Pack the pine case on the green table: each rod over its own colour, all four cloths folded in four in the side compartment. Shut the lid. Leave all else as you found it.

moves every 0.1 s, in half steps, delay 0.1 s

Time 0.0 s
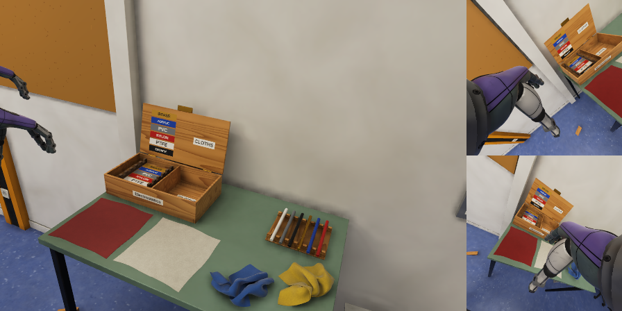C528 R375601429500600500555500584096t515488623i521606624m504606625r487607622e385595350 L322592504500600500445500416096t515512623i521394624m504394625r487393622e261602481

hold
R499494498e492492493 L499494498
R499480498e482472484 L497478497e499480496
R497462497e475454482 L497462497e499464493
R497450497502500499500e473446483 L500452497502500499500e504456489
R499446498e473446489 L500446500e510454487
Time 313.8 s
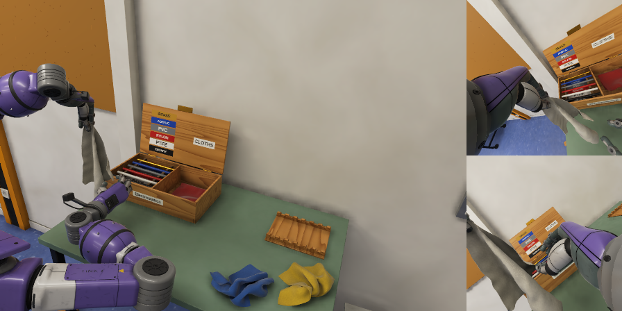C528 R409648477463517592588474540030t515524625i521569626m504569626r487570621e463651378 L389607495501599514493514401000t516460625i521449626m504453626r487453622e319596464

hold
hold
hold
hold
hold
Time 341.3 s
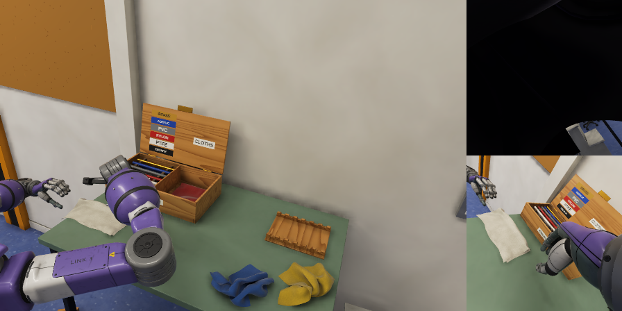C528 R423660466500600509492491599030t515525624i521569625m504569625r488569621e465627375 L344695512585540465463591515056t515488624i521417625m504417626r487418621e294673469

L544504478500502500500t501491499i500506500m500504499e497540474
L545504476500504500500t500499500i500501500m500501500e501534476
L541502477t500493499i500505499m500503499
L535502482t499504500i500499500m500501500
L530500486500500500500m500501500
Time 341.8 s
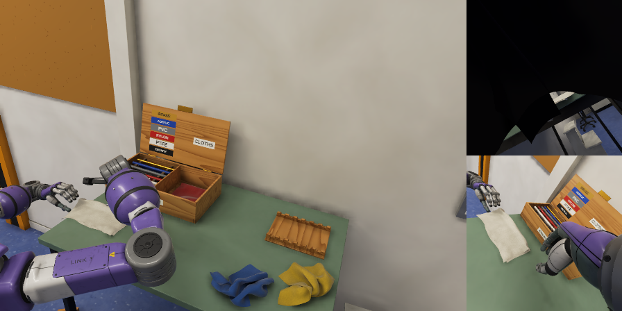C528 R423660466500600509492491599030t515525624i521569625m504569625r488569621e465627375 L355696507583541463463591517046t515482624i521421625m504420625r487420621e293683463

L527498489
L527498489
L527496489
L520492489
L511488494
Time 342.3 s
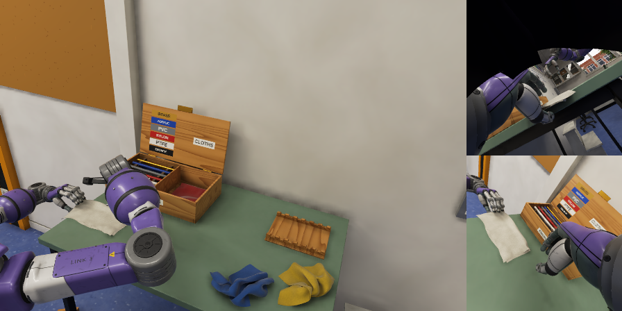C528 R423660466500600509492491599030t515525624i521569625m504569625r488569621e465627375 L362696503583541463463591517049t515485624i521421625m504421625r487420621e295687460

L503488500
L501490502
L500492500
hold
hold
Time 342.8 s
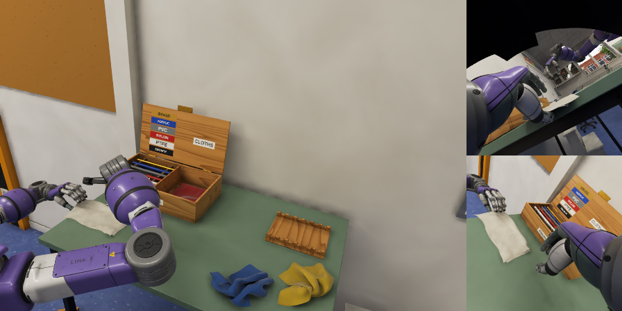C528 R423660466500600509492491599030t515525624i521569625m504569625r488569621e465627375 L364693503583541463463591517049t514485624i521421625m504421625r487420621e294687460

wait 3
L500502500t501498500i500501500r500505500
L497504500t501493500i500504500m500502500r500506500
Lt500496500i500505500m500505500r500504500
L497504500t500496500i500502500m500502500r500503500
L498504501t500500501i500502500m500501500
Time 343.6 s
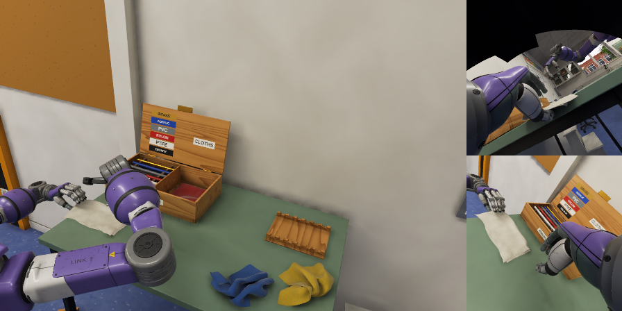C528 R423660466500600509492491599030t515525624i521569625m504569625r488569621e465627375 L363693503583541463463591517042t515481624i521424625m504423625r487425621e294688460

L497504503t500497500i500505500m500505500r500505500
Lt500496500m500505500
L497504500t500495500i500505500m500505500r500505500
L497504500t500496500i500505500m500505500
L497504503t500496500i500505500m500505500r500505500
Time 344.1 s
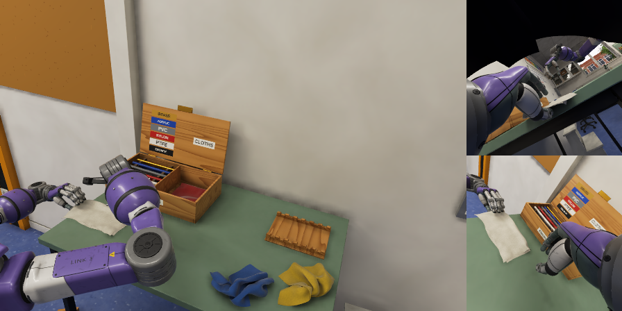C528 R423660466500600509492491599030t515525624i521569625m504569625r488569621e465627375 L363694503583541463463591517032t515477624i521430625m504429625r487431621e294687460

L497504503t500496500i500505500m500505500
L498504501t500496500i500505500m500505500r500505500
L498504501t500496500m500505500
L498504501t500496500i500505500m500505500r500504500
L497504500t500496500m500504500
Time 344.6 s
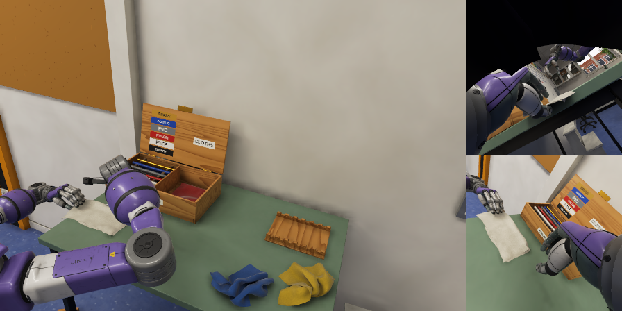C528 R423660466500600509492491599030t515525624i521569625m504569625r488569621e465627375 L362695503583541463463591517019t515471624i521437626m504437625r487437621e295687460

L497504500t500498500i500501500m501500500r500503500
L498502501t500495499i500503499m500502500r500506500
Lt500498500i500501500m500501500r500501500
Lt500497499i500503499r500503500
Lt500493498i500505499m500502499r500503500
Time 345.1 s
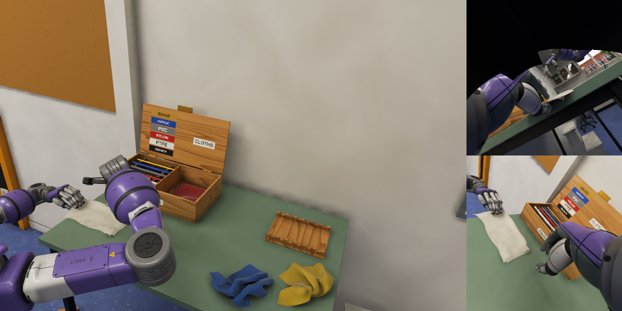C528 R423660466500600509492491599030t515525624i521569625m504569625r488569621e465627375 L361696503583541463463591517010t516466624i521442625m504440625r487443621e295687460

Lt501490497i499506498m500503499r500504500
Lt500493498
Lt500498500i500501500m500501500
L500502500t500497499i500503499m500501500r500501500
L497504500499498498500t501495499r500501500
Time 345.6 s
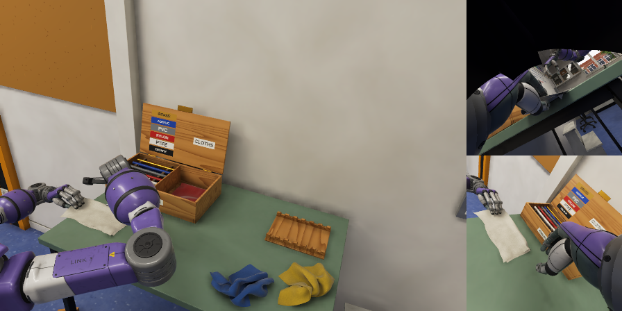C528 R423660466500600509492491599030t515525624i521569625m504569625r488569621e465627375 L362696503583541463463591517001t515460623i520445624m504443624r487446621e295687460

Li500504499m500502500r500502500
L500502500500500500500
L500500500t500494498i500505499m500502499
Lm500502499r500502500
Li500505498m500502499
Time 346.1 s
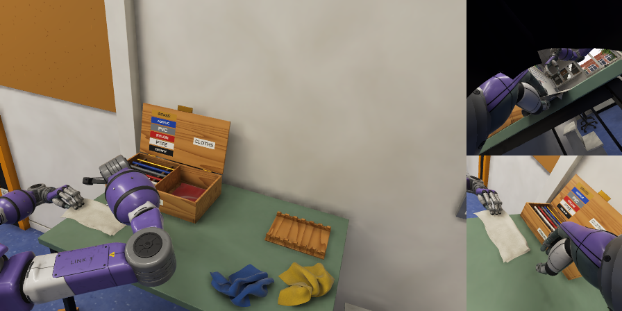C528 R423660466500600509492491599030t515525624i521569625m504569625r488569621e465627375 L361696503584540463463592516000t516460623i521445625m504444625r487448622e295687460

hold
hold
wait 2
R502500499 L501494502501500502500
R503498497498500501500 L503484500501500504500
R503496497 L504474499502500506500
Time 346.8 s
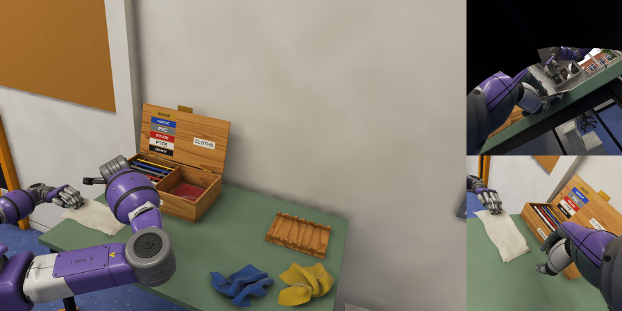C528 R423660466499600508492492599030t515525624i521569625m504569625r488569621e465627375 L361696503583541463462591517000t515460623i521446625m504445624r487449622e294687460

R505494496 L504468499503500507500
R505494493497500500500 L507460497504496512500t501494498i499505499
R507492492 L511454494505492516500e462498494
R508490491 L515448490506488521500e454496494
R510490490497502500500 L520442487507484525500
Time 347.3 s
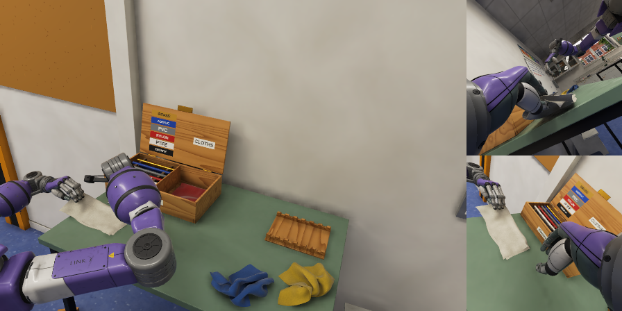C528 R425658464499600507492493599030t515525624i521569625m504569625r488569621e465627374 L363686503579552468451585518000t515460623i521446625m504445624r487449622e289687459

R508490488 L523440481506482526500t501493498m500502500
R510488490 L525440483507480525500
R510490490497500500500 L523440484509480527500i500505498
R510490490 L522442485506480526500r500501500
R510490490497502500500 L520444487504478525500
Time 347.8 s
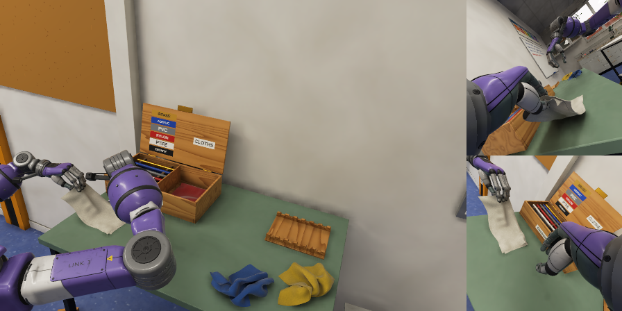C528 R427655461499600504493496600030t515525624i521569625m504569625r488569621e465626371 L369671499567573485428569513000t515459623i521446625m504446625r487449622e278682460

R510490490 L518446488503478523500i499506498
R508492491 L517448489500476523500
R507494492 L514452489498474520500
R505494493 L511454488498472520500m500502499
R505494493499502498500 L510456490497470518500t502492497
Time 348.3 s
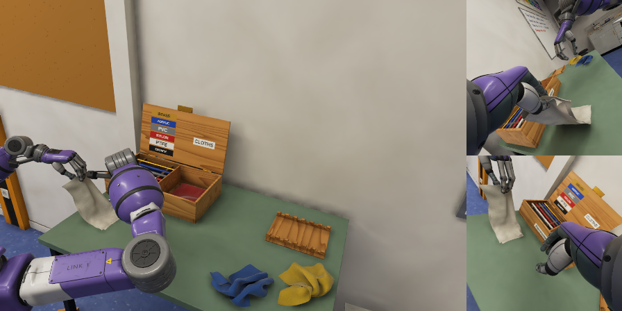C528 R429653459499600504494496600030t515525624i521569625m504569625r488569621e465626369 L373658496551586499414551496000t515459623i521446625m504446625r487450622e274670466

R505494493 L511458491495470517500e505450522
R505494493 L511458491497470515500
R505496493498500501500 L508460491497470515500
R505496493 L508460491494470515500
R506494495 L511458491494470515500
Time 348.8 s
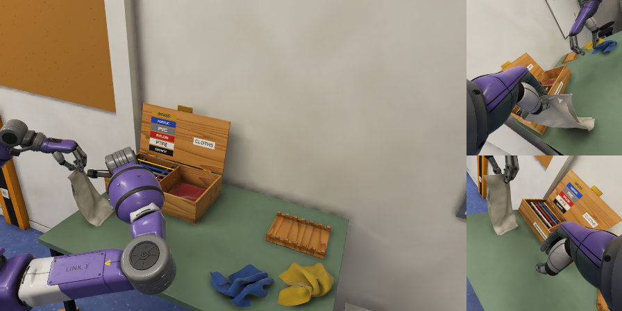C528 R431651457500600502495498600030t515525624i521569625m504569625r488569621e465625368 L375647494536593509412537470000t515459623i521446625m504446624r487450622e277657472

R506494495 L509458492495470517500
R505494496500502500500 L508460491495470517500
R503494495 L505462493496470514500
R503494495 L502464496496470511500
R505496493497500500500 L499466496495468509500
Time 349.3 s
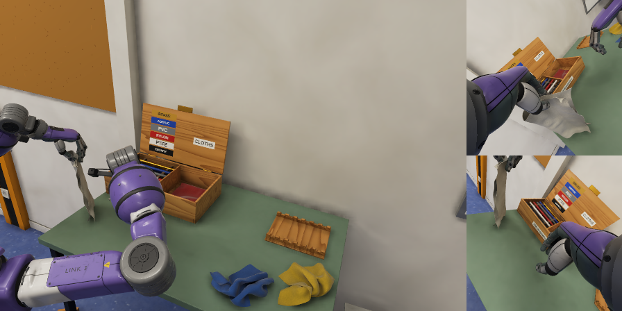C528 R432650456499600502496498600030t515525624i521569625m504569625r488569621e465625366 L376636492520597512420523444000t515459623i521446625m504446624r487450622e288643477

R505496493 L495468497495466509500
R505494496 L493470498493468508500
R505494496500502500500 L492470499495468507500e517448499
R503494495e499494496 L492472499495468507500e509438498
R503494495497502500500e499490496 L489472499494468505500e507438492
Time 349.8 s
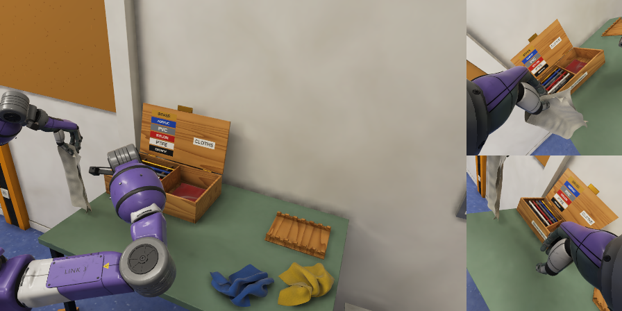C528 R433648454499600501497499600030t515525624i521569625m504569625r488569621e465625366 L374628492509599511440515421000t515459623i521446625m504446624r487450622e295631478

R503494495 L489472499494468505500e505442491
R503496497 L492478499495474504500e505452491
R503498497 L494484499497482503500e509466492
L496492501498490501500e505484496
hold
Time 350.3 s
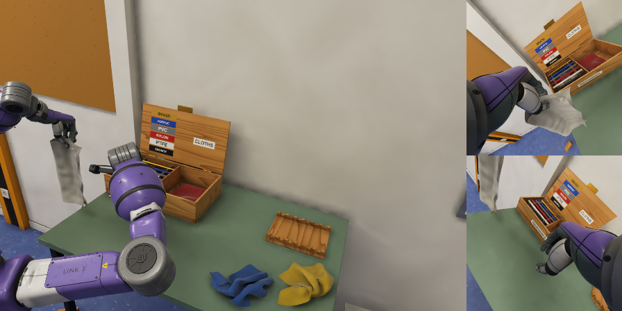C528 R434647453500600500497500600030t515525624i521569625m504569625r488569621e465624365 L372622491504600508460509409000t515459623i521446625m504446624r487450622e297617476

hold
hold
hold
hold
hold
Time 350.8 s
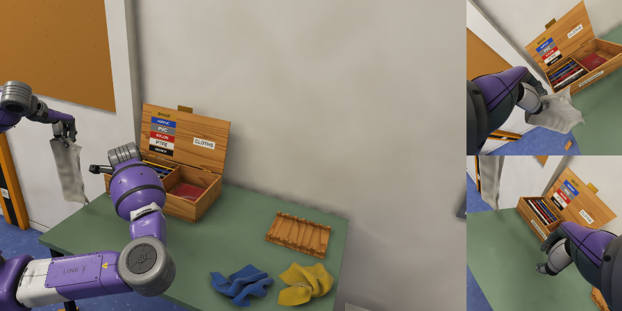C528 R434647453500600500497500600030t515525624i521569625m504569625r488569621e465624365 L372622491504600508460509409000t515459623i521446625m504446624r487450622e297617476

hold
hold
hold
hold
hold
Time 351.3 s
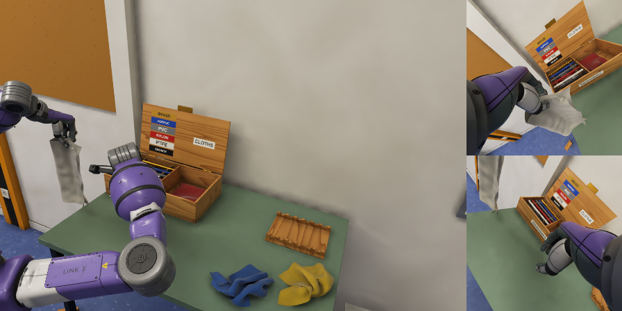C528 R434647453500600500497500600030t515525624i521569625m504569625r488569621e465624365 L372622492504600508460509409000t515459623i521446625m504446624r487450622e297617476

hold
hold
hold
hold
hold
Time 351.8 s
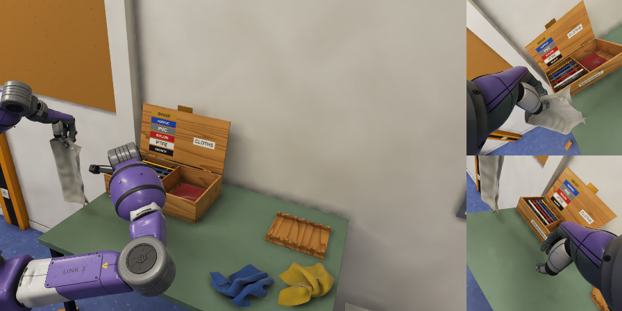C528 R434647453500600500497500600030t515525624i521569625m504569625r488569621e465624365 L372622492504600508460509409000t515459623i521446625m504446624r487450622e297617476

hold
hold
hold
B501498500
B502494500
B504490500
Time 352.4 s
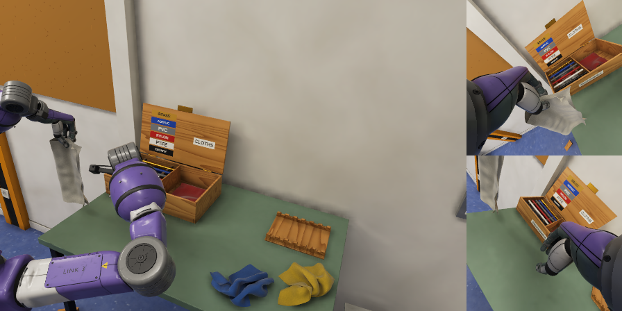C528 R434647453500600500497500600030t515525624i521569625m504569625r488569621e465624365 L372622492504600508460509409000t515459623i521446625m504446624r487450622e297617476

B505487500
B506483500
B507479500
B509476501
B510473501
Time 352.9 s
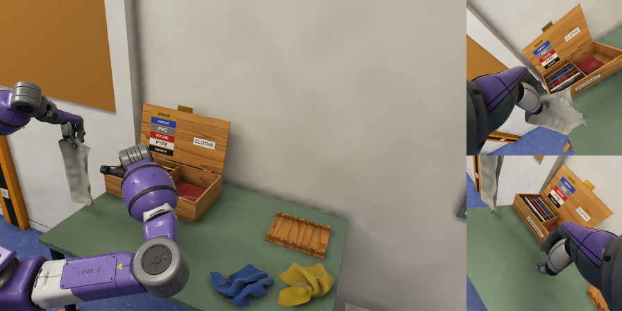C528 R442647453500600500497500600030t515525624i521569625m504569625r488569621e474624364 L380622491504600508460509409000t515459623i521446625m504446624r487450622e305617476

B511471500
B512468500
B513465500
B513464501
B513463501
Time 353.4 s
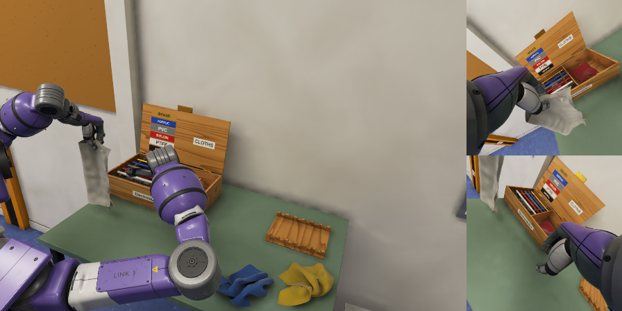C528 R460647452500600500497500600030t515525624i521569625m504569625r488569621e491624363 L397622490504600508460509409000t515459623i521446625m504446624r487450622e323617475

B514462500
B515461500
B515461500
B514461501
B513463501
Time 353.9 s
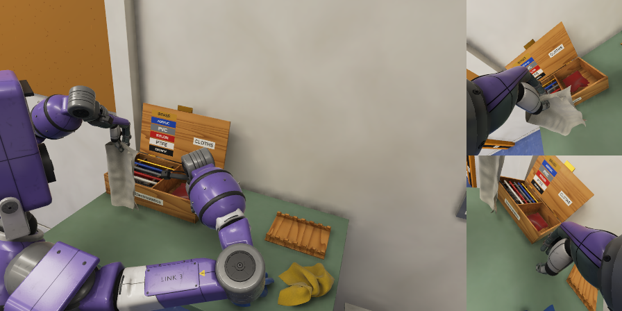C528 R482647451500600500497500600030t515525624i521569625m504569625r488569621e513624362 L419622489504600508460509409000t515459623i521446625m504446624r487450622e345617473

B513463501
B514464500
B513467500
B512469500
B510471500
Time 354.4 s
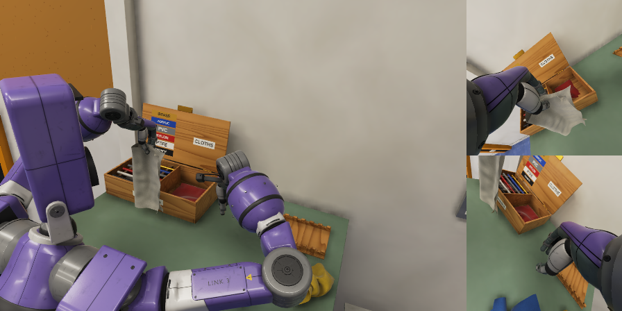C528 R503647450499600500497500600030t515525624i521569625m504569625r488569621e534624361 L440622488504600508460509409000t515459623i521446625m504446624r487450622e365617472

B509473500
B509476501
B508480501
B506484500
B504488500
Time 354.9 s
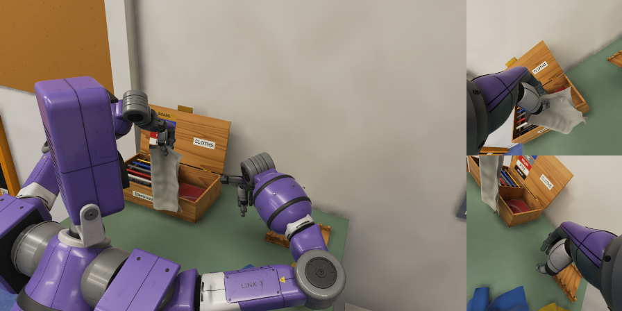C528 R517647449499600500497500600030t515525624i521569625m504569625r488569621e548624361 L454622487504600508461509409000t515459623i521446625m504446624r487450622e379617471

L499498498500500500500 B503491500
B502495500
L498500501
hold
hold
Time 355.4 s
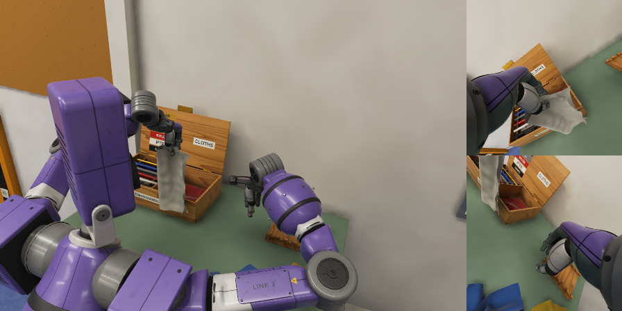C528 R521647449499600500497500600030t515525624i521569625m504569625r488569621e553624361 L459622487503600508461509409000t515459623i521446625m504446624r487450622e384617471

hold
hold
hold
hold
hold
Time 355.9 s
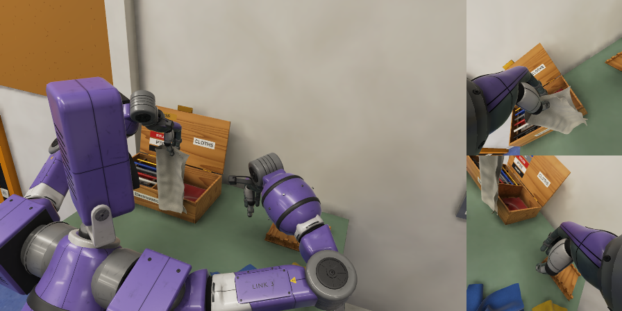C528 R521647449500600500497500600030t515525624i521569625m504569625r488569621e553624361 L458622487504600508461509409000t515459623i521446625m504446624r487450622e384617471

hold
hold
hold
hold
L503490503
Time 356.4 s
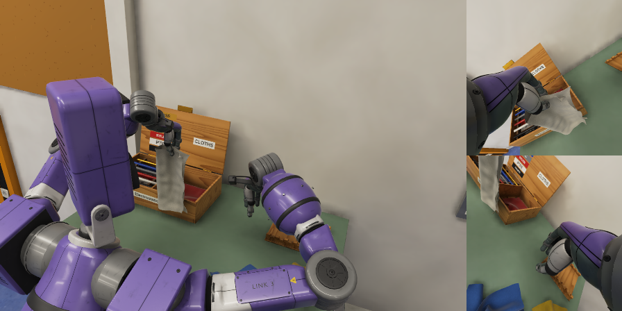C528 R521647449500600500497500600030t515525624i521569625m504569625r488569621e553624361 L458622487504600508461509409000t515459623i521446625m504446624r487450622e384617471

L503478507e502476493
L506464513e498462488
L507456518500502500500e500454484
L507458528e500458484
L504468537e505474491
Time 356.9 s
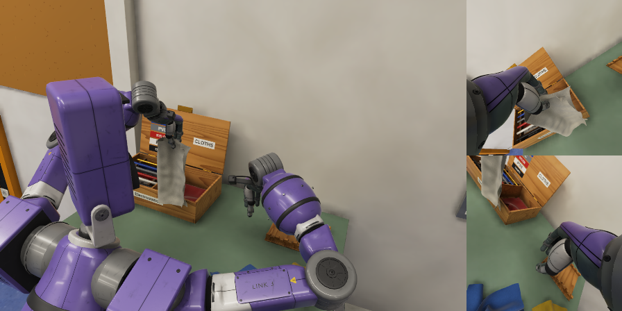C528 R521647449500600500497500600030t515525624i521569625m504569625r488569621e553624361 L459615489503600508460509409000t515459623i521446625m504446624r487450622e384610469

L502482547500500500500e510490497
L501494553e510498500
L501502553500500500500
L500504551500500500500
L502516550
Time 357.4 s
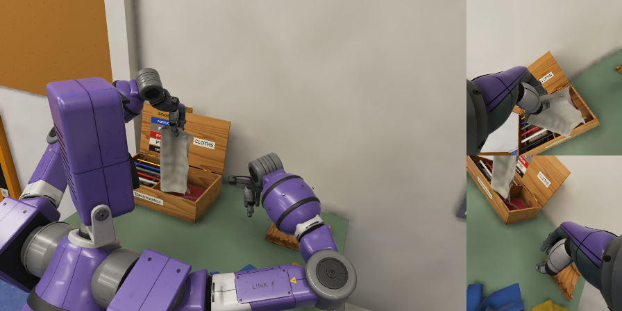C528 R521647449500600500497500600030t515525624i521569625m504569625r488569621e553624361 L460611502503600507460508409000t515459623i521446625m504446624r487450622e386606467

L502528544500500500500
L502540532
L503546523
L504550517
L504548515
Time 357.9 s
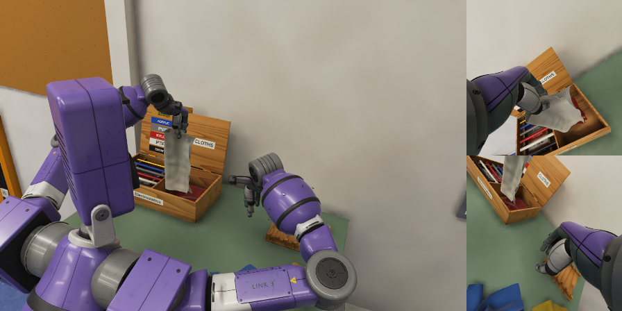C528 R521647449500600500497500600030t515525624i521569625m504569625r488569621e553624361 L461619512503600507460507409000t515459623i521446625m504446624r487450622e387612469

L503540510
L502530506
L500514503
hold
L500500500
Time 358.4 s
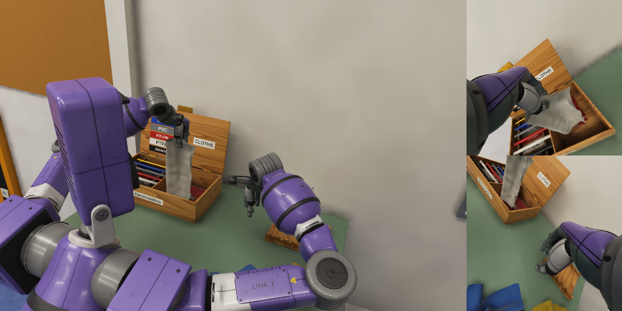C528 R521647449500600500497500600030t515525624i521569625m504569625r488569621e553624361 L461628515503600507460507409000t515459623i521446625m504446624r487450622e386617471

hold
hold
hold
hold
hold
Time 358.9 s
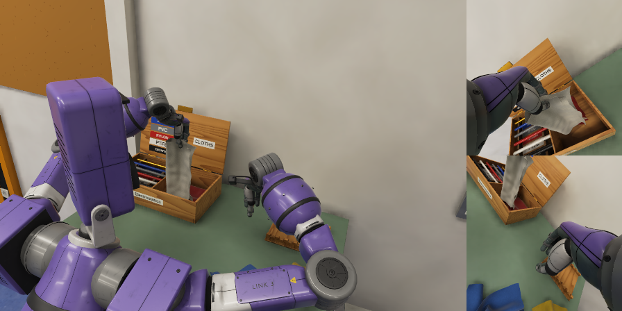C528 R521647449500600500497500600030t515525624i521569625m504569625r488569621e553624361 L461628515503600507460507409000t515459623i521446625m504446624r487450622e386617471

hold
hold
hold
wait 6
L501506504
L502514509
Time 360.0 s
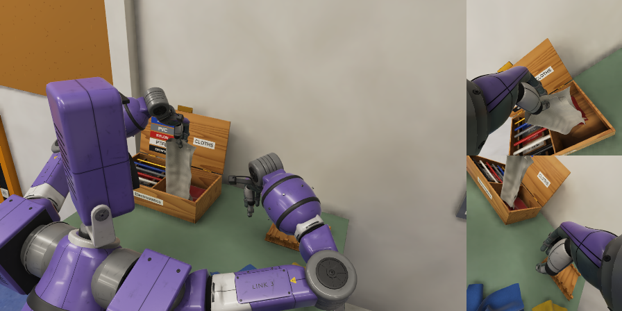C528 R521647449500600500497500600030t515525624i521569625m504569625r488569621e553624361 L462628515503600507460507409000t515459623i521446625m504446624r487450622e386617471

L503522513497500500500e498506501
L505526516e501506502
L505528519502500499500
L509526521
L509524524503498497500
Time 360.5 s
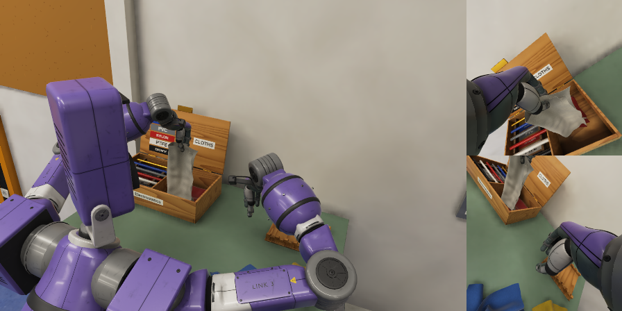C528 R521647449500600500497500600030t515525624i521569625m504569625r488569621e553624361 L463635519503600507460507409000t515459623i521446625m504446624r487450622e386619472

L510524522504498499500
L510524522504500499500
L510524522504500499500
L509524524503500497500
L510524522503500497500
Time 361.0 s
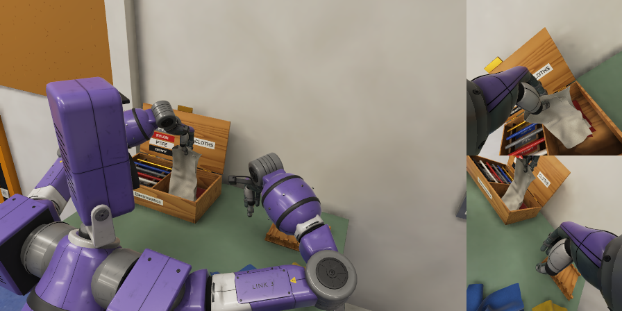C528 R521647449500600500497500600030t515525624i521569625m504569625r488569621e553624361 L466641525504599510460511409000t515459623i521446625m504446624r487450622e388623472

L510526522506500498500
L509526521
L509526521504500499500
L509524521505500496500
L509524521505500496500
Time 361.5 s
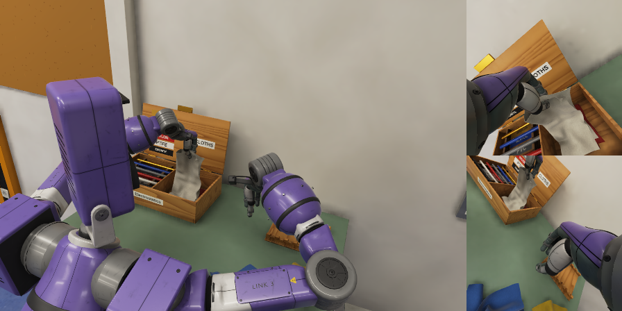C528 R521647449500600500497500600030t515525624i521569625m504569625r488569621e553624361 L468648531506599513460515409000t515459623i521446625m504446624r487450622e390627473

L509526521504500499500
L509526521504500499500
L508528519506500498500
L507528518
L508528517505500496500e500510500
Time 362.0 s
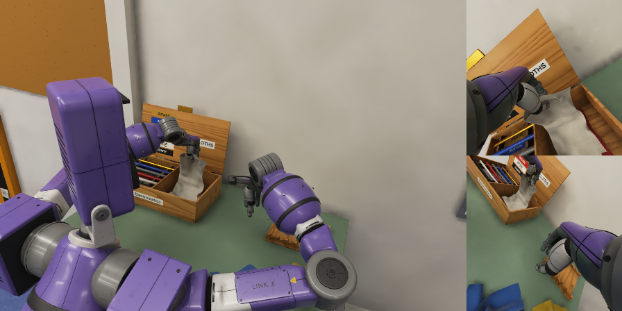C528 R521647449500600500497500600030t515525624i521569625m504569625r488569621e553624361 L471655537508598517461519410000t515459623i521446625m504446624r487450622e392631473

L508530517505500496500
L505530516506500498500
L506524513
L505516509504500499500
L504508505
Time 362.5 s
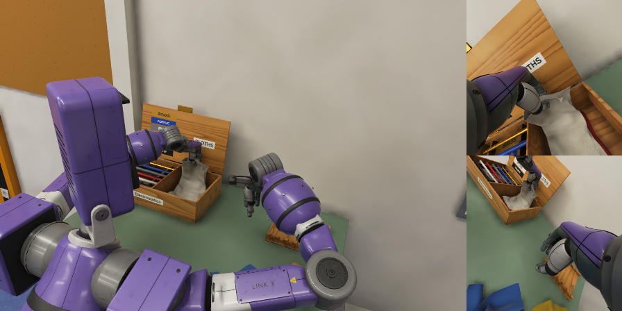C528 R521647449500600500497500600030t515525624i521569625m504569625r488569621e553624361 L472662541509597521461523411000t515459623i521446625m504446624r487450622e393635473

hold
hold
hold
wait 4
L497506497
L495512494502500499500
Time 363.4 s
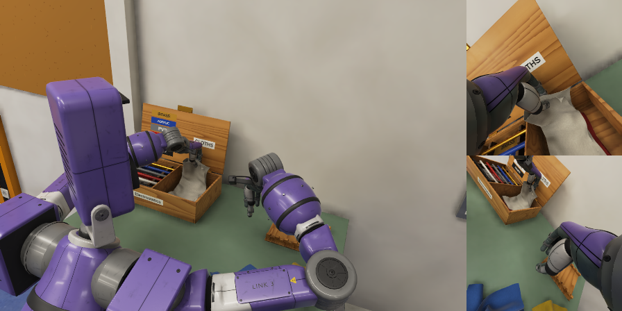C528 R521647449500600500497500600030t515525624i521569625m504569625r488569621e553624361 L473663542510597522461524411000t515459623i521446625m504446624r487450622e393636473

L491518489
L489520483503500497500
L488522479
L488520476503500500500
L488516476503500500500
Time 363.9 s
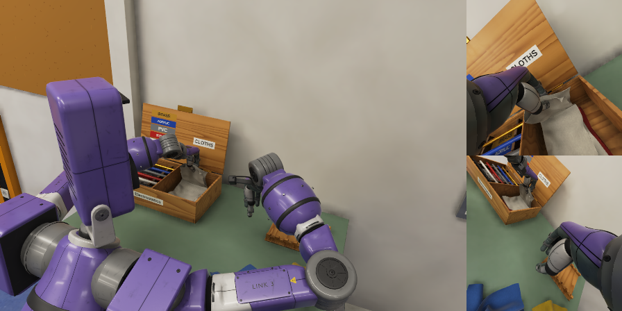C528 R521647449500600500497500600030t515525624i521569625m504569625r488569621e553624361 L471667538511596524461527412000t515459623i521446625m504446624r487450622e387639473

L490518475503500497500
L490518478
L490520478502500499500
L490520478
L491522476
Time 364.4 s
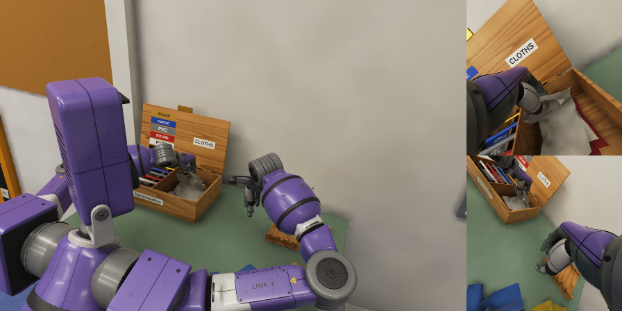C528 R521647449500600500497500600030t515525624i521569625m504569625r488569621e553624361 L468672532512596527462529412000t515459623i521446625m504446624r487450622e381643473

L491522479e479506496
L491522479500500500500e486504498
L492520481
L492524481
L492524481
